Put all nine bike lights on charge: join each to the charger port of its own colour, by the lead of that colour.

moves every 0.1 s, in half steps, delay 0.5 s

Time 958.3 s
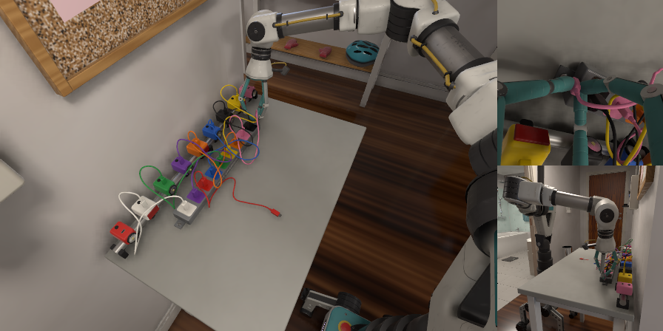C552 R499659427489595472454470416001t500487697i503502695m497502695e588568407

hold
R505486503t500528488i473484484m527484484
R510474511500504500500
R513460518500512500500
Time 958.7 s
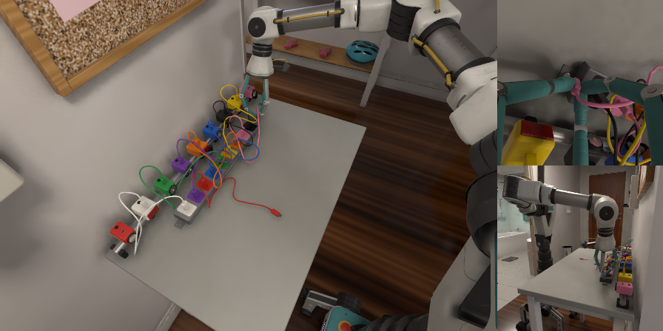C552 R500658428489595472454470416001t500487697i503503695m497503695e588567407

R516456524502524500500
R514458524502534500500
R511464523504540497500
R511468521502544498500e524488500
R509468521502546498500
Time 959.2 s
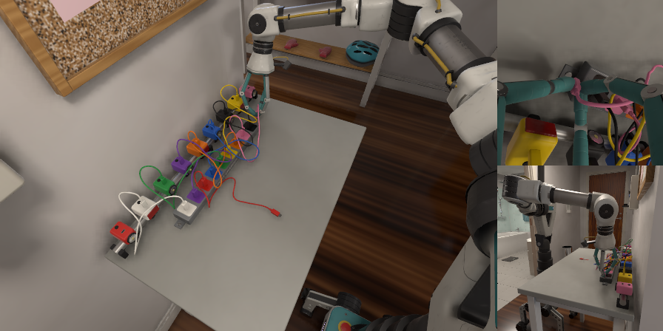C552 R501655430489595472453470417001t500487697i503503695m497503695e589567407

R507470521502546500500
R507470521504546499500
R505472521504546499500t500530488i471483484m529483484
R505472521502546498500
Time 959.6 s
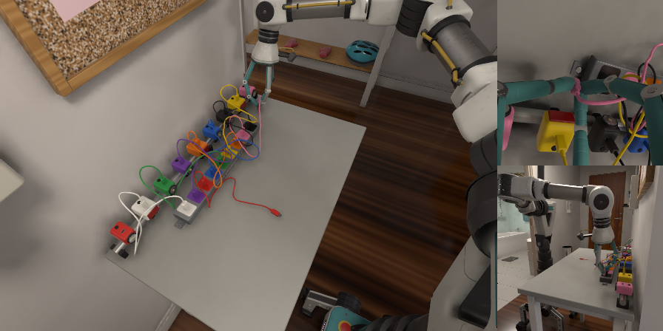C552 R502649435483596477435472430001t500488697i503503695m497503695e595565407

R503474524502546498500i471482483m529482483
R504474526502546498500e506492497
R501476524502546498500t500530487e500488498
R500474524502546498500
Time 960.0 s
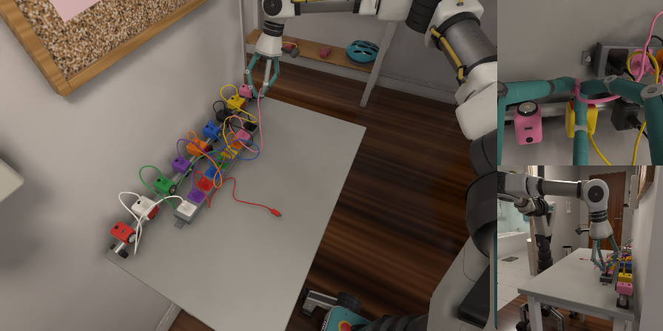C552 R503645439479596483420473447001t500488697i503503695m497503695e598563407

R498476525502546498500
R496478527502546498500
R496480527502546498500
R494480527502546498500
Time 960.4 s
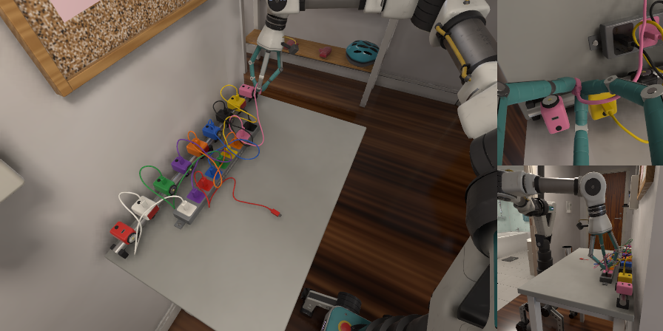C552 R503641445476597490408474471001t500488697i503503695m497504696e601563407

R492482527502546498500
R490484528502546498500e467486499
R486488528501546496500
R484490531502546498500
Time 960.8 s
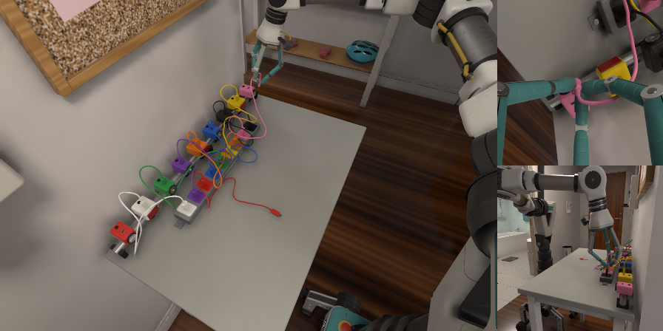C552 R503637450476597497403476497001t500489697i503504695m497504696e601560406

R479498533502540498500
R477508536502534498500
R474520530502522498500
R477530520
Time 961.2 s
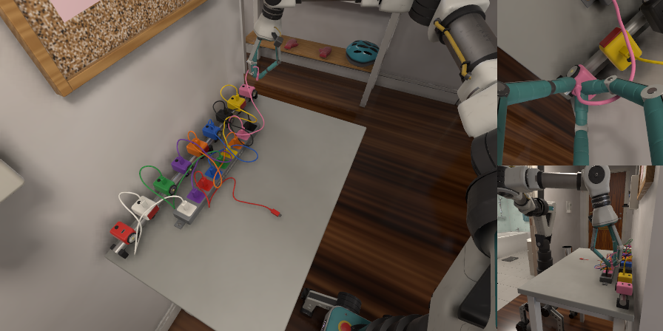C552 R501635456478597504405477523001t500489697i503504695m497504696e598559406

R487524510
hold
R500500498500500502500
hold
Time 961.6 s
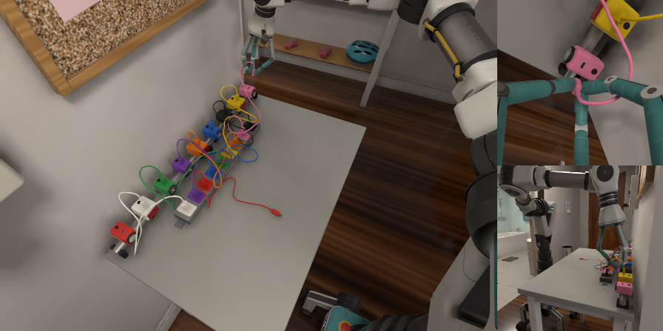C552 R497635462481598509413479544001t500489697i503504695m497504696e591557405

hold
hold
R499500494t500538482i461476474m539476474
R497502490498500498500t500540480i459475472m541475472
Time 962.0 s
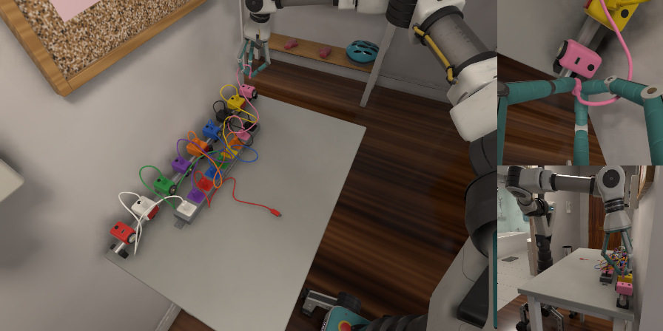C552 R495639465482598510414479547001t500489697i503504695m497504696e585559405

R494510485495502497500i459474471m541474471
R491514481493502495500
R491520481491504495500
R491520483491502495500e457506494
R496518488493502495500e461506494
